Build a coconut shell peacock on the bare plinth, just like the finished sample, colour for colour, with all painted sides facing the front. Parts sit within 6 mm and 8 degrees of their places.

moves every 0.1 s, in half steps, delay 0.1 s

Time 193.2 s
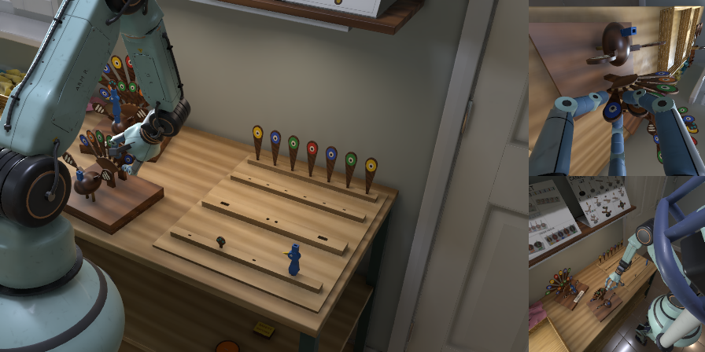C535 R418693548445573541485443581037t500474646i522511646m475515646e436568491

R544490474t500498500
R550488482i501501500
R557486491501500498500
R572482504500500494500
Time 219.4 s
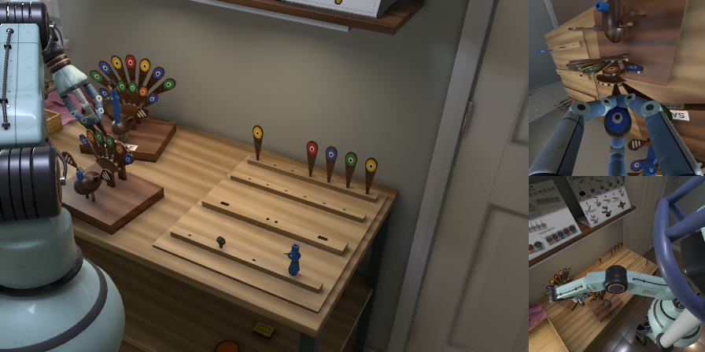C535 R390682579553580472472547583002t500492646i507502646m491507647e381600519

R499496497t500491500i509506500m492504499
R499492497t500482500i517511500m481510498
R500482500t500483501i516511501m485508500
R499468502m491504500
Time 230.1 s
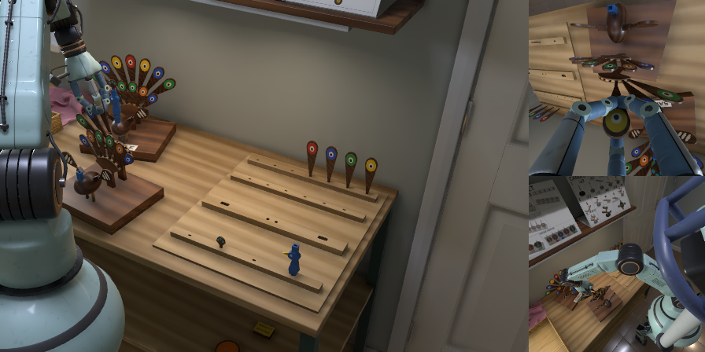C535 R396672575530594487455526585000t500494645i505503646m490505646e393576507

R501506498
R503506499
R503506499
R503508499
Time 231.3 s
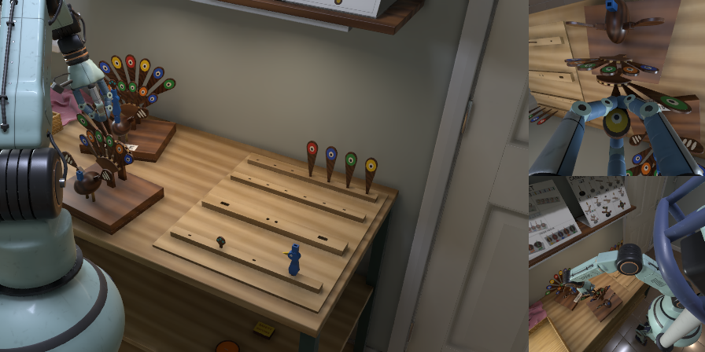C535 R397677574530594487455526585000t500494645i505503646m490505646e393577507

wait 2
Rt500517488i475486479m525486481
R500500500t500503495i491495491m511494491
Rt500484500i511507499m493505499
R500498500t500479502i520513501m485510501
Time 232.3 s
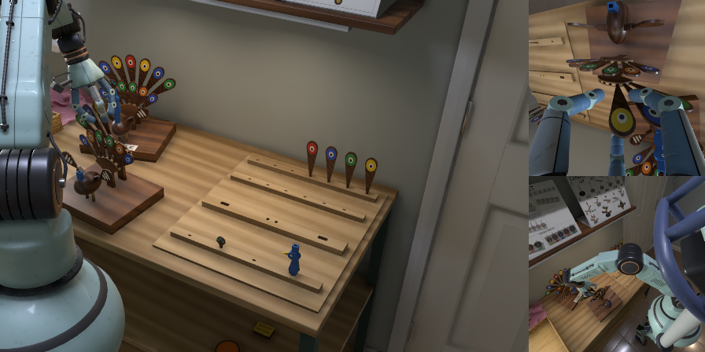C535 R398675573530594487455526585044t500470647i525515646m474515647e394576506

R510452495
R513446492
R520448492
R528454492500500500500
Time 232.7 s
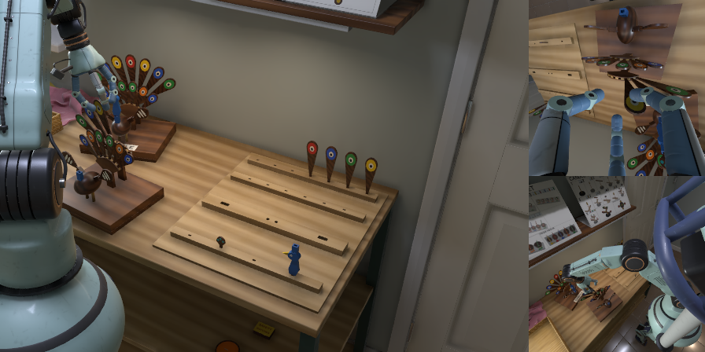C535 R401664572530594487455526585043t500471647i526515646m474515646e396571502

R549464497502498501500
R571476502504498501500
R584502512508498502500
R591524523511498504500
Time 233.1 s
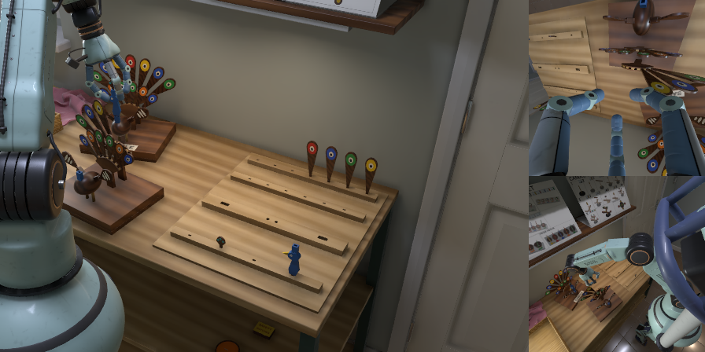C535 R412659572529595490454524585043t500471647i526515646m474515646e400567499

R591538531513496504500
R589544537515496505500
R588546539517496506500
R588546539517496506500
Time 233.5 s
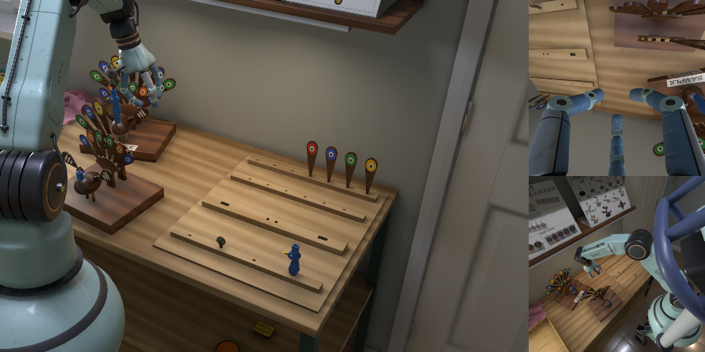C535 R432667579526597500451513586043t500471647i526515646m474515646e409569501

R588542541517496506500
R588542541517496506500
R590536542517496506500
R591532542517496506500
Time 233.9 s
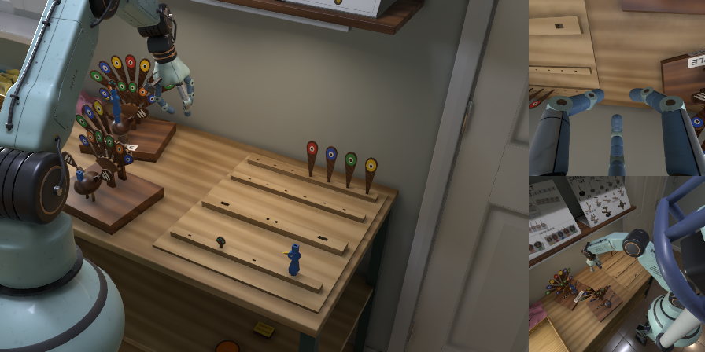C535 R451676588521597511448501586043t500471647i526515646m474515646e420576505

R593526545517496506500
R595522545517496506500
R593518545513496504500
R590514542511496504500
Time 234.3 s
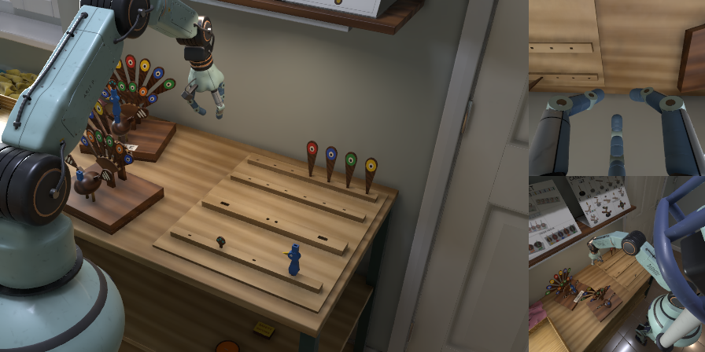C535 R474682599516596523446489583043t500471647i526515646m474515646e434589510

R581514537
R566512530506500500500
R542508520
R524506512
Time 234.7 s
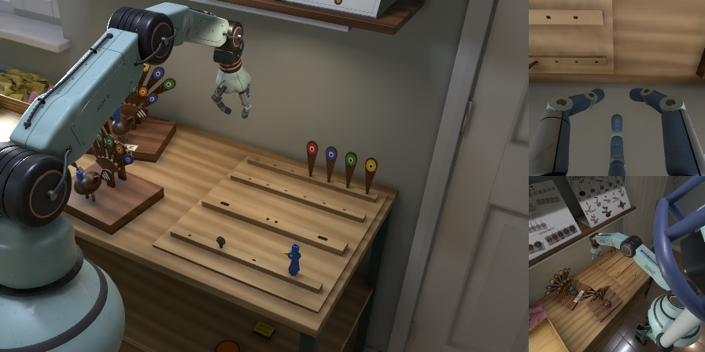C535 R488684606514595527445485582043t500471647i526515646m474515646e442602513

R511504506
hold
hold
hold
B500499500
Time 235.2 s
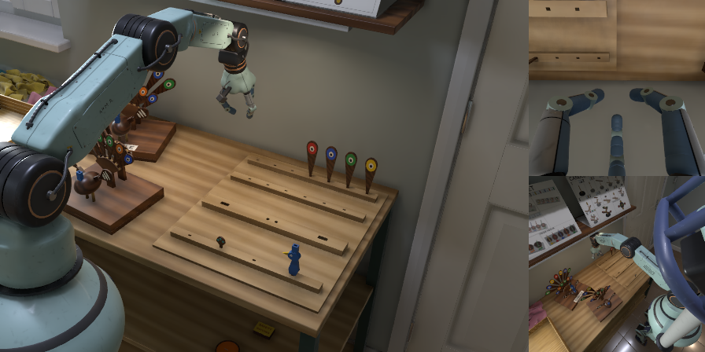C535 R490685606515595528445485582043t500471647i526515646m474515646e443604514

B500495500
B500490500
B499485500
B499480500
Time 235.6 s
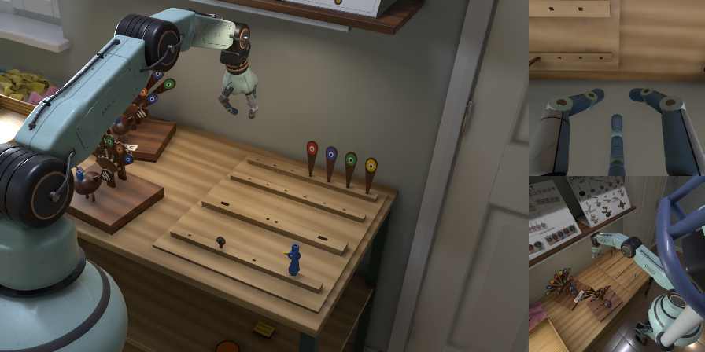C535 R493685604515595528445485582043t500471647i526515646m474515646e446604512

B499476500
B499473500
B499469500
B499466500
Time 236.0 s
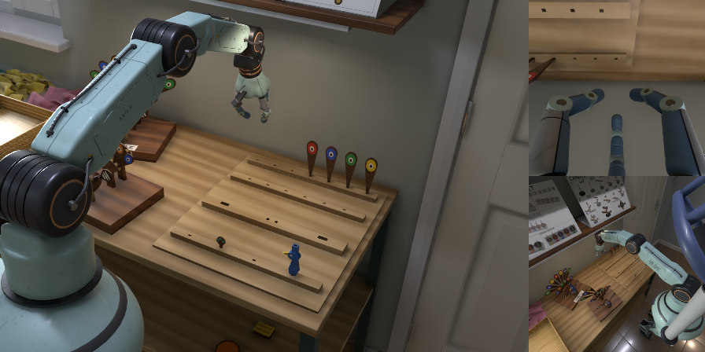C535 R503685598515595528445485582043t500471647i526515646m474515646e456604506

B499465500
B499464500
B499464500
R500500500 B499464500
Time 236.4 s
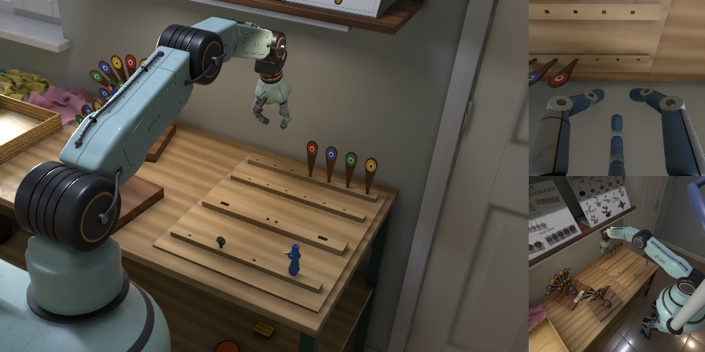C535 R515685591515595528445484582043t500471647i526515646m474515646e466604500

B499465500
B499467500
B499470500
B499473500
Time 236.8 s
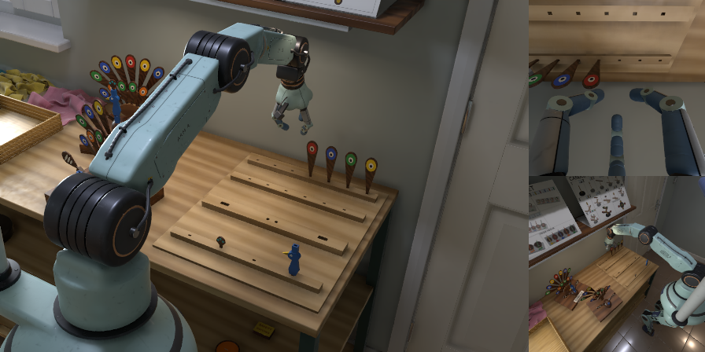C535 R530685583515595528445484582043t500471647i526515646m474515646e482604491

B499476500
B499480500
B500486500
B500491500
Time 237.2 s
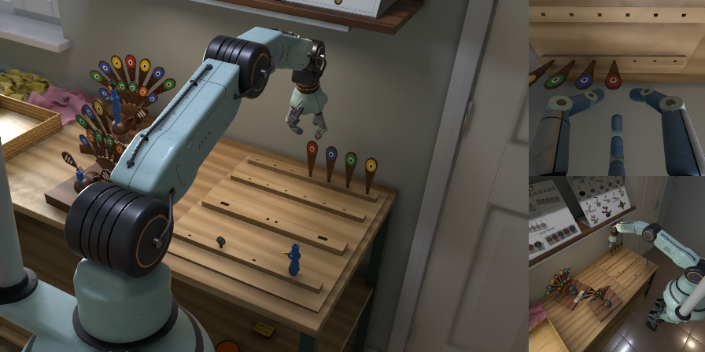C535 R537685579515595528445484582043t500471647i526515646m474515646e489604487

hold
hold
hold
hold
